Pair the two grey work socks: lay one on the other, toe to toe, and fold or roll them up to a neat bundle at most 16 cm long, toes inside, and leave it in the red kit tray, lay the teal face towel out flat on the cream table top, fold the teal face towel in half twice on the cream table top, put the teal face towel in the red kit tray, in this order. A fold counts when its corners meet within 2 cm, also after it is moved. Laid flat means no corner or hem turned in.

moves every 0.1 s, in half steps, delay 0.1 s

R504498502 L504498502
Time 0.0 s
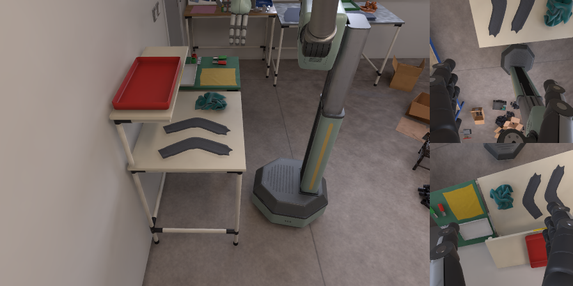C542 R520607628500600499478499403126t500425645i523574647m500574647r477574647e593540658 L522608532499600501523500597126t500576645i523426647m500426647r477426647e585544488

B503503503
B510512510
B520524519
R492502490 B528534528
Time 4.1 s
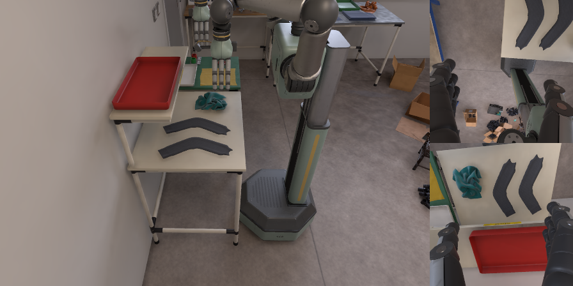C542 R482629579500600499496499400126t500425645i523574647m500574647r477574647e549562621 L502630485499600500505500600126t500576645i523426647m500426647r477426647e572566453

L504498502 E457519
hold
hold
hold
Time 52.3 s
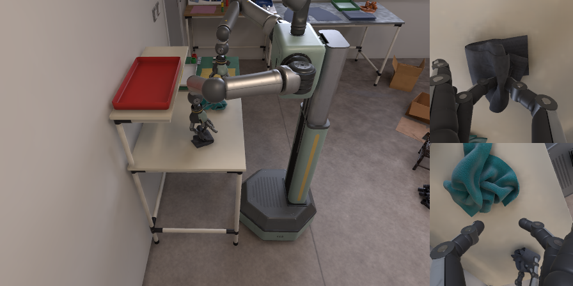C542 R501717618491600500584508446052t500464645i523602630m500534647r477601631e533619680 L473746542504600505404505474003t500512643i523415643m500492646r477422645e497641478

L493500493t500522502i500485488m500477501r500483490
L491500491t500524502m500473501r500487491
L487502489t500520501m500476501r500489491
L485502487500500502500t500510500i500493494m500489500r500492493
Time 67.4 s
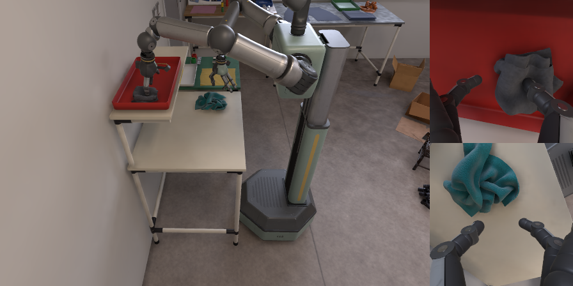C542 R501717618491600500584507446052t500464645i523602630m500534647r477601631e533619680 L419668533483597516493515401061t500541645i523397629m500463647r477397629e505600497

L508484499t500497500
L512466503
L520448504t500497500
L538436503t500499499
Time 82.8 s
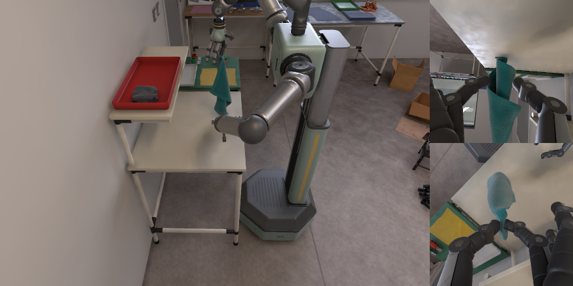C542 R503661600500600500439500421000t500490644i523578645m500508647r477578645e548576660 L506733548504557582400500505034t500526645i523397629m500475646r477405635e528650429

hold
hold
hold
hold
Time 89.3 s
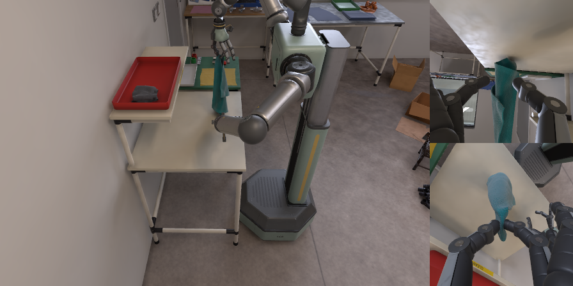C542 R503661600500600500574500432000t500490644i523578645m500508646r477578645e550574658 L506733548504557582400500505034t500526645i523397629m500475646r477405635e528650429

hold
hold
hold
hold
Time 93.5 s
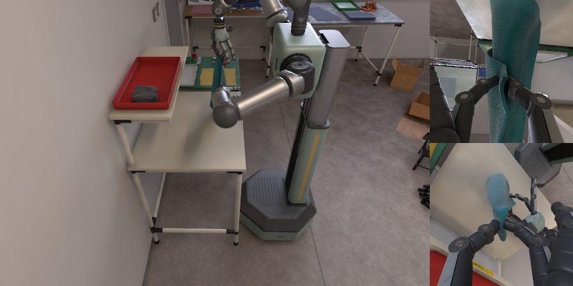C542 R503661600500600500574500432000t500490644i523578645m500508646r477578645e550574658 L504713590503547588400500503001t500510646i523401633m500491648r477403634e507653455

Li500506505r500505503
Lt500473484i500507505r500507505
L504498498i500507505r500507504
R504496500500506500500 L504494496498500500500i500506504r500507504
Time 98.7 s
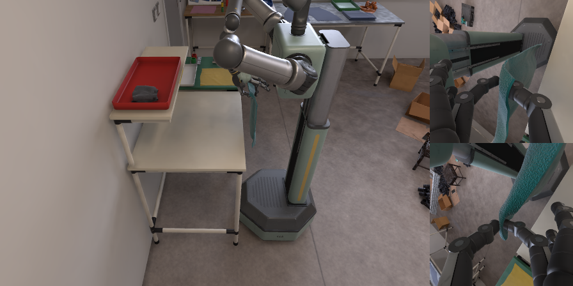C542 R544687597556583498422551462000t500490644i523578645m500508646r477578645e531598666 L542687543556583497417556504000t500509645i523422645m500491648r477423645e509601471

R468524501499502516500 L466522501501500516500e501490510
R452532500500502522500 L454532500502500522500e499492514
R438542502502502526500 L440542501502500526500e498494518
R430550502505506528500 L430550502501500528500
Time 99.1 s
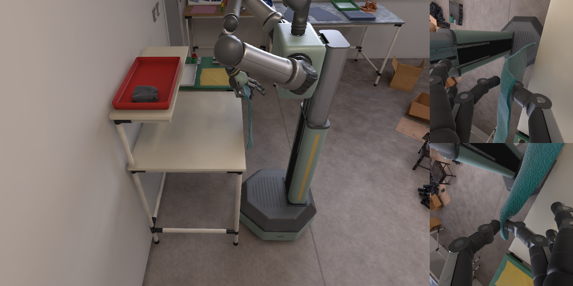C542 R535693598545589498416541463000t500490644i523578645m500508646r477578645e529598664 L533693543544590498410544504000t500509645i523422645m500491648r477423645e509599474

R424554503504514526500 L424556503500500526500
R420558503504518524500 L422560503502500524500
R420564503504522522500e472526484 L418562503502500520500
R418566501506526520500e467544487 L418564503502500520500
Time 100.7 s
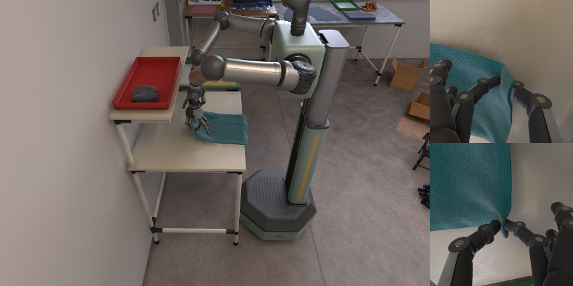C542 R463744601489599501402489519000t500491644i523578645m500508646r477578645e508638653 L461744546490599500401490504000t500509646i523422645m500492647r477423645e496628493

R456524500501500516500 L454524502501500514500e495546507
R464514499501500514500 L464516501501500512500
R478510500499500510500 L480512502501500508500
R488504501499500508500 L490506499501500506500e498520504
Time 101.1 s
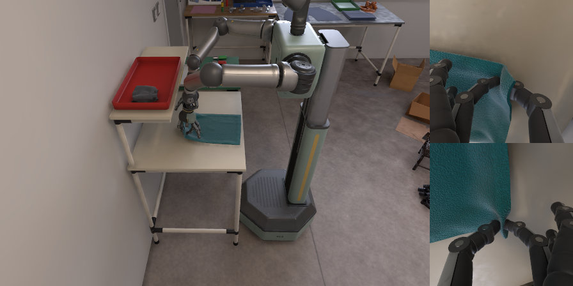C542 R454749601479598501404479518000t500491644i523578645m500508646r477578645e508643652 L451749547481598501402481504000t500509646i523422645m500492647r477423645e495634494

R496502500 L496500500e500514496
L500498498
hold
hold
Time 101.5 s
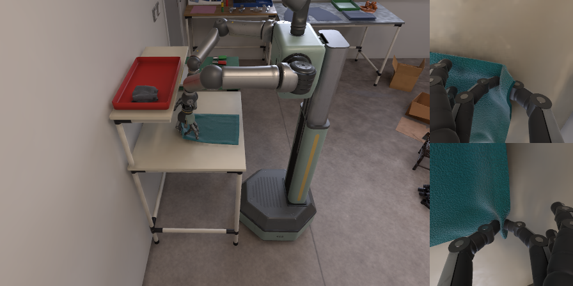C542 R452750601477597501404477518000t500491644i523578645m500508646r477578645e508643652 L450750547479598501402479504000t500509646i523422645m500492647r477423645e495635493

hold
R500496500t500521488m500466478 L500498500t500474485i500499500m500537476r500499500
R498496500500500502500t500509494i500508496m500481488r500508496 L498496500500500502500t500488492i500492496m500521487r500491496e500512496
R496494498500500504500t500490500i500514492m500506498r500517491 L496496500500500504500t500509498i500483491m500495497r500486492e499518494
R494494499501500506500t500479501i500518489m500521500r500518489 L494494499501500506500t500521499i500482488m500479500r500482489e499516494
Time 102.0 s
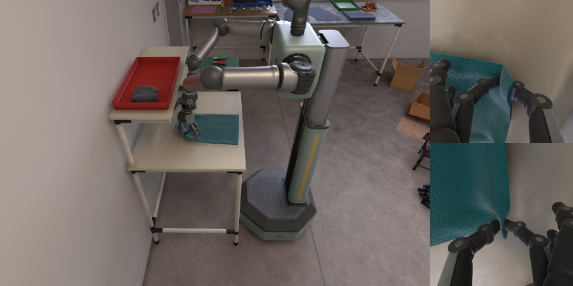C542 R452749602475597501405476518002t500489643i523584642m500509646r477586641e508643652 L449749547478598501403478504002t500511645i523414642m500492646r477416642e495637492

R488492499501500508500t500477502i500514491m500524501r500516488 L488492499501500508500t500523500i500484488m500476501r500485490
R486492499501500510500i500510493r500509492 L486490499501500510500i500491492r500487490
R478492500501500514500t500492500i500507494m500508500r500509492 L480492500501500514500t500508500i500491492m500492500r500493494
R472490501502500518500i500505496m500501500 L470490501500500520500
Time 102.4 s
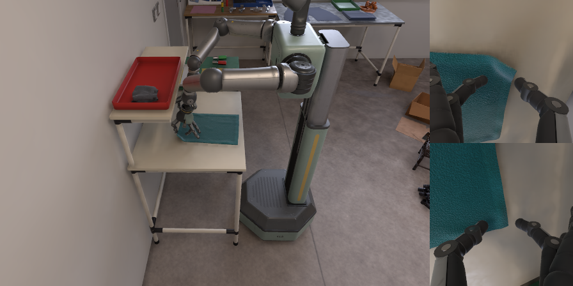C542 R448748602468595502407468518045t500468645i523599632m500531647r477598634e508643653 L445748547471596501404471504045t500531645i523402633m500469647r477399630e495637491

R466488501500500522500 L466488501500500522500m500501500
R466488501500500522500r500504496 L466488501502500522500i500496496
R472490501500500518500 L472490501502500518500
R482494500501500512500 L482494500501500510500
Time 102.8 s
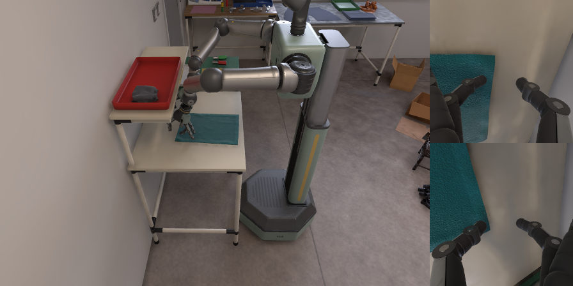C542 R440746602455589502412455518044t500468645i523603629m500530646r477600631e509644654 L438746547457590502410457504044t500532645i523400631m500470647r477398629e495637491

R494496499r500504496 L492496501501500506500
Rr500504496
hold
R502498500
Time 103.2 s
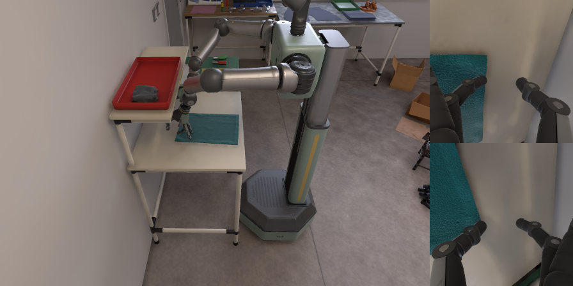C542 R439746602453588502414453518044t500468645i523603629m500530646r477600632e509644654 L436746548454589502411454504044t500532645i523400631m500470647r477398629e495637491

R502496500
R506492499500496500500 L506492497
R512486499500490500500e503484508 L512486497
R528484499504472498500 L528482497500502500500
R546482498505454493500 L546482496500502496500
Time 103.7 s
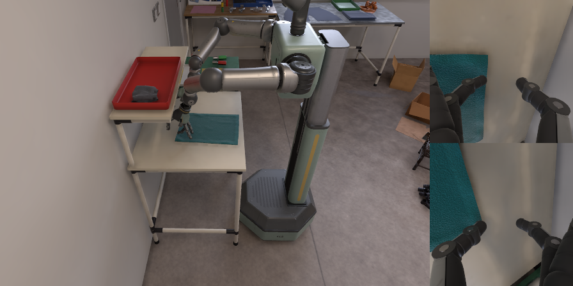C542 R440744602453588500413453512044t500468645i523603629m500530646r477600632e510641657 L438744547454589502411454504044t500532645i523400631m500470647r477398629e495636489

R566488498509434489500 L566488492499500492500
R578492495511418489500e528472542 L577494491499500488500e503486486
R586498494511410487500e525472534 L583498490499502486500e503484488
R586498494511408487500e523488530 L583500490499502486500
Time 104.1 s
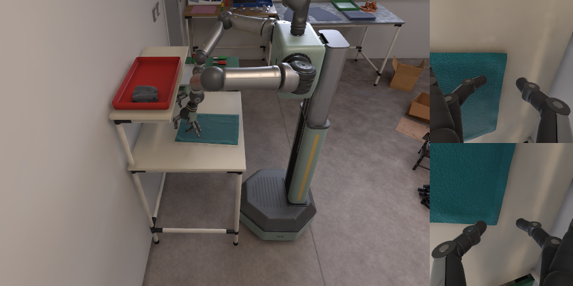C542 R455742601464592484416460463044t500468645i523603629m500530646r477600632e517635666 L452742546460592502408460505044t500532645i523400631m500470647r477398629e496632485

R588500494513406487500e516496521 L585500490499502486500
R584500492511408487500e505488506 L584498492501500486500
R586500492513408489500e493478489 L585500490499500486500
R588500492513408493500e491488485 L587502488499502486500
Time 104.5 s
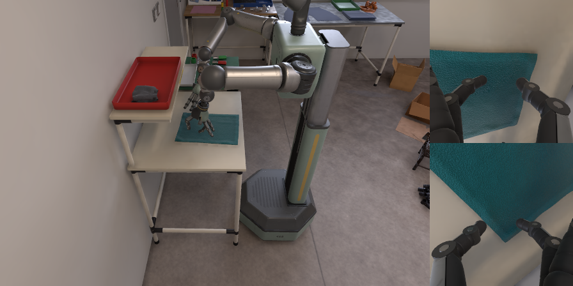C542 R474742599488596475457472414044t500468645i523603629m500530646r477600632e519632669 L471742545470595502405470506044t500532645i523400631m500470647r477398629e496630483

R587500490514408497500e488494483 L587500488499502486500
R587498490514408503500 L585498490499502486500
R589498490513406509500 L584498492499502486500
R590500492513408511500e489500485 L586502492499500486500
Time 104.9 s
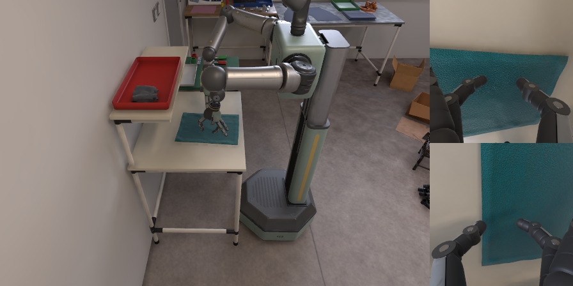C542 R493743597503598482523482404044t500468645i523603629m500530646r477600632e517629665 L489742543479598502402479508044t500532645i523400631m500470647r477398629e497631481

R590500492513408511500 L587502490499500486500
R587502490511410511500e482506474 L583500490499502488500
R589502490511408513500e479514470 L583500490499502488500
R585502490511414511500e474512458 L582502493499502488500
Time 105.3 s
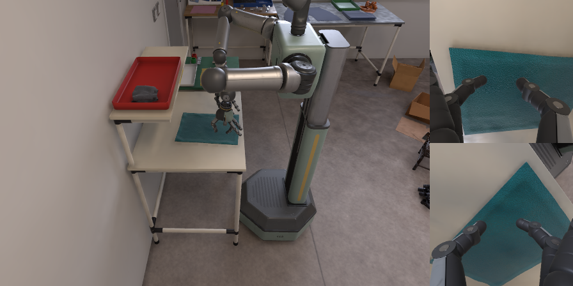C542 R512743596502600493580494441044t500468645i523603629m500530646r477600632e513631661 L508743541489599501401488509044t500532645i523400631m500470647r477398629e496632482

R572508491511426509500e472512454 L570508494499502488500
R554512493509444507500t500501500m500499500r500503497e476516460 L552514495499500492500i500497498m500501500
R534514497504466504500t500503500m500496499r500502498e486518473 L532516497499500494500t500499500i500496496
R518512498502486502500t500501500m500499500r500503497e490510483 L516512499i500497497
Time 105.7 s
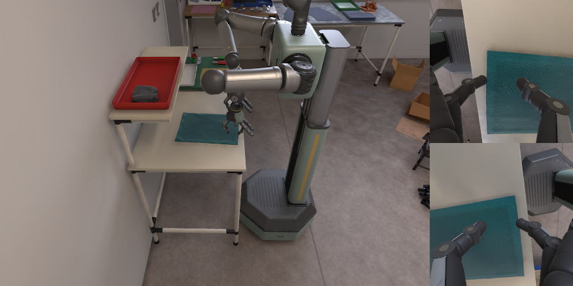C542 R526745594497600500599503487044t500468645i523603629m500530646r477600632e508634652 L521745540496600501401496509044t500532645i523399631m500471647r477398629e496636484

R508508499500496500500t500502500m500496500r500503498 L506506499i500499499
Rt500500501m500501500r500504496
Rm500501500
Rr500502498
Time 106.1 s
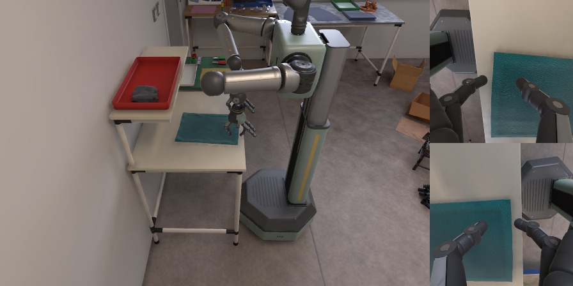C542 R527747594497600500600503491040t500470645i523603629m500527646r477601630e508635651 L522747540497600500401497510043t500531645i523397629m500471647r477398629e496637484

L502500498
R502504500t500500499e503510506 L502504498
R500510498e503522508 L500510498
R500520498e503538512 L500520498
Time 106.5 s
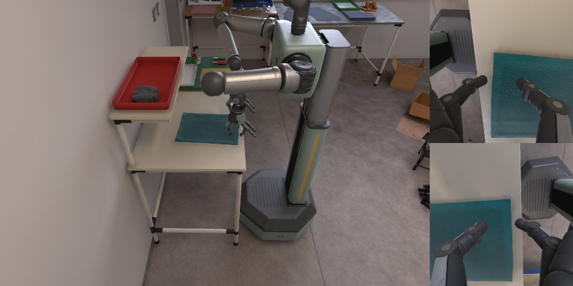C542 R527748594497600500599503490041t500470645i523603629m500529646r477603629e508637652 L522748539497600500401497510042t500531645i523397629m500471647r477398629e496638484

R502530500e503540510 L500530498
R502534500e502534502 L502534498
R502532498e501528494 L500532498
R502524498e502524498 L502526498
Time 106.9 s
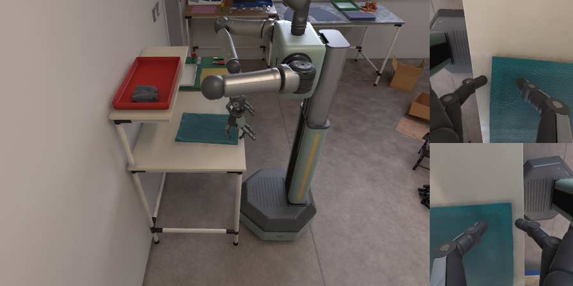C542 R527754594497600500599503490041t500469645i523603629m500529646r477603629e508644653 L522754539497600500401497510042t500531645i523397629m500471647r477398629e496643484

R502514498t500501500m500499500e500512502 L500516498t500498500m500502500
R500506500t500504500m500496500e502504500 L500506498t500495500m500505500
R498502500e502502502
R496502500t500504500m500496500 L498502498t500495500m500505500
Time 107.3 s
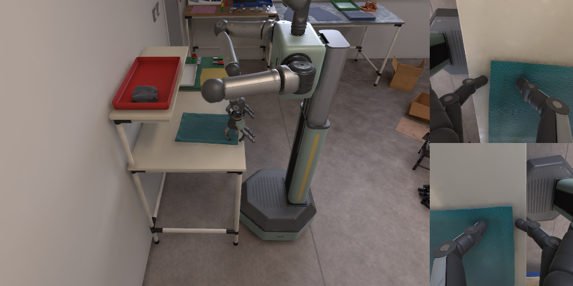C542 R527757594497600500599503490039t500471645i523603629m500527646r477603629e508646653 L521757539496600500401496510039t500529645i523397629m500473646r477398629e496645484

R496500500t500504500m500496500 L496502498t500495500m500505500
R496500500t500504500m500496500 L494502501t500495500m500505500
R496502500t500504500m500496500 L496502500t500495500m500505500
R496500500t500504501m500496501 L496502498t500495500m500505500
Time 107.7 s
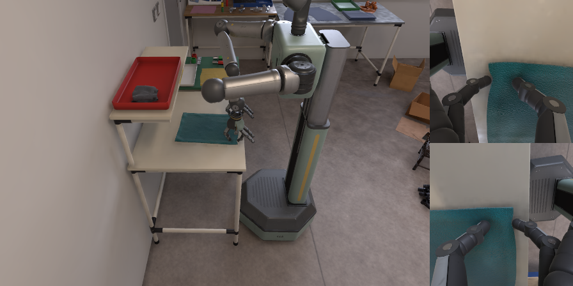C542 R526757594497600500599503491030t500475644i523603629m500523646r477603629e509646653 L520757539496600500401496510028t500524645i523397629m500478647r477398629e496644484

R496500500t500504501m500496501 L496502498t500496500m500505500
R496502500m500496500 L496502500t500496500m500505500
R496502500t500505500m500495500 L498502500t500496500m500505500
R496502500t500505500m500495500 L498502498t500496501m500505500
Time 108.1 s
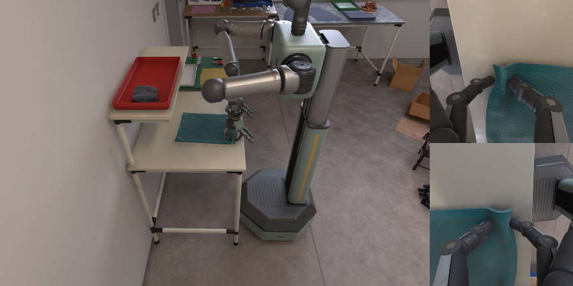C542 R524757594497600500599503490022t500480645i523603629m500519647r477603629e509645654 L519757539496600500401496510018t500519644i523397629m500484647r477398629e496644483

R496502500m500495500 L498502498m500505500
R496502500t500504500m500495500 L498502500t500496501m500505500
R496502500t500504501m500495500 L498504500t500496500m500505500
R496502500m500495500 L496504500t500496500m500506500
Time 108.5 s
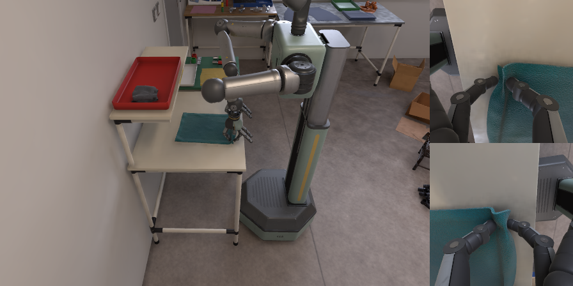C542 R523757595497600500599503490011t500485644i523603629m500513647r477603629e509645654 L518757539496600500401496510009t500515645i523397629m500488647r477398629e496644483

R498502500t500504501m500494500 Lt500496500m500506499
Rt500504500m500494499 L498504498t500496500m500507499
R500502500t500505500m500493499 L500504498t500501500m500507499
Rt500505498m500490496r500499501 Lt500497499m500508497
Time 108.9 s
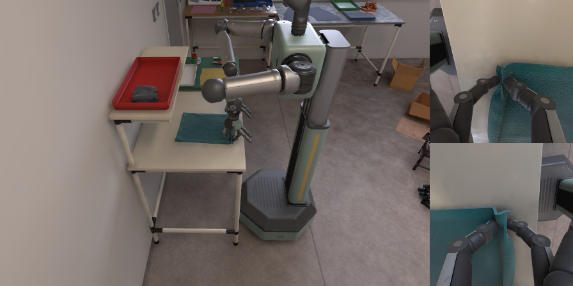C542 R522757595497600500599503490007t500487645i523603629m500512648r477603629e509645654 L517756539496600501401496510004t500512645i523397629m500491648r477398629e496644482

Rt500514493i500497502m500476488r500495504 Lt500487494i500505504m500522488r500504504
Rt500523488i500494505m500464478r500494505 Lt500478489i500506505m500533478r500506505
Rt500525486i500494505m500461474r500494505 Lt500475487i500506505m500537475r500506505
R508500499i500494505m500462475r500494505 L506500499t500476487i500506505r500506505
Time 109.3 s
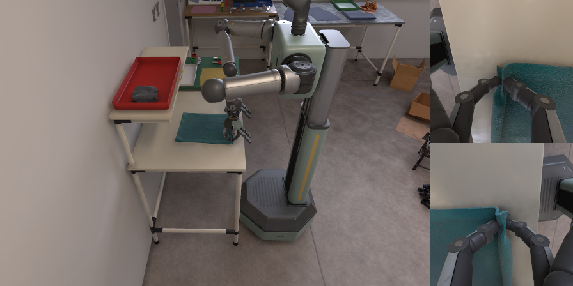C542 R522757595497600500599503490003t500489644i523599632m500510647r477598632e509645654 L517757539496600501401496510002t500512644i523402633m500492647r477402633e496644482

R516496499i500494505r500494505 L514498499i500506505r500506505
R528490497i500493505r500493505 L528492495i500507505r500507505
R540482494i500493505r500493504 L540482494i500507504
R546478494r500493504 L546478494i500505504
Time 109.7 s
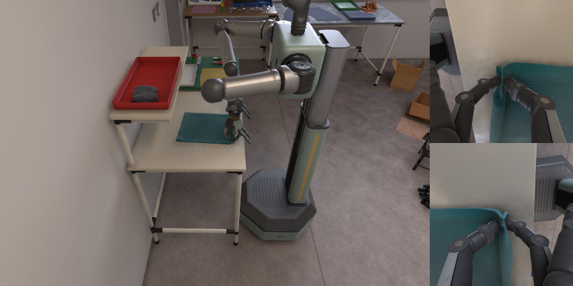C542 R526755594497600500599503490002t500490644i523592638m500510647r477591638e509645653 L520756539497600500401497510002t500512644i523409638m500492647r477409639e496644483

R548476496i500496503r500493504 L550476493i500506504r500505503
R538480497i500498501r500493504 L540480496i500506504r500505503e497490516
R528486497r500493504 L526486498i500503501r500505503e497490512
R516494499i500501499 L516492499r500504502
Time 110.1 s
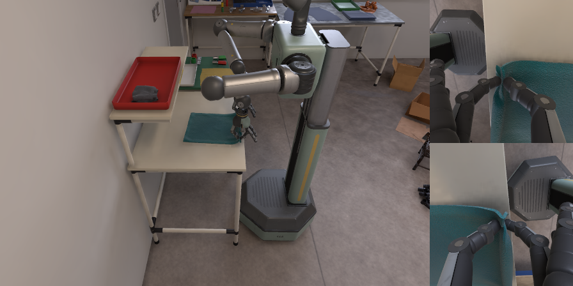C542 R535751593497600500599503490002t500490644i523586642m500510647r477583643e507644650 L529751538496600501401496510002t500512644i523416643m500492647r477414642e495642487

Li500500499
Li500504502r500502501
Rr500499500 Li500506503r500503501
R502498500
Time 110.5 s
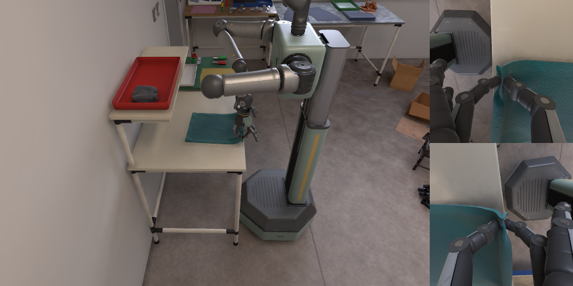C542 R536751593497600500599503490002t500490644i523584643m500510647r477579645e507644649 L530751538497600500401497510002t500512644i523418643m500492647r477417643e495642487

Rr500499500
Rr500499500 Lr500503501
R496494500 L496494500
R486488501 L486488501
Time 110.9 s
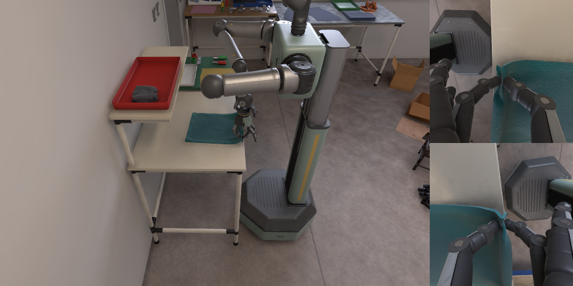C542 R535750593497600500599503490002t500490644i523584643m500510647r477577645e507644650 L530750538497600500401497510002t500512644i523422645m500492647r477422645e495641487

R472476503 L472478503
R456466504e510454521 L458468502
R444456505 L444456503500500498500
R432448506500500498500 L432450506
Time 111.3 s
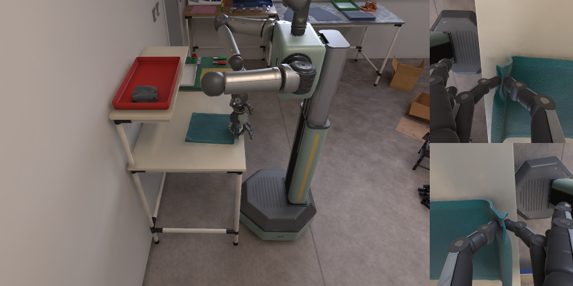C542 R526743594497600500599503490002t500490644i523584643m500510647r477577645e509635654 L521743539497600500400497510002t500512644i523422645m500492647r477422645e496634482

R426446507500500496500 L426448507500500498500
R423446509500500496500 L422448507500500496500e512454479
R419458509502500496500 L418458507499500494500e509464489
R414474508501500494500 L416474508499500494500e504480498
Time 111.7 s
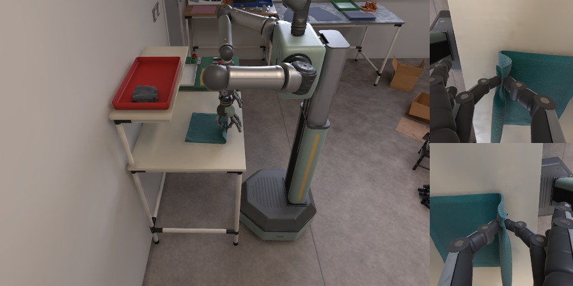C542 R509733596500600500600500491002t500490644i523584643m500510647r477577645e514626660 L504733541500600500400500510002t500512644i523422645m500492647r477422645e499625477

R414500506499500492500 L416500506499500494500
R414520508499500492500 L416522506499500494500
R420534507499500494500 L422534507499500494500
R426540507499502494500e479522470 L428540507498500496500
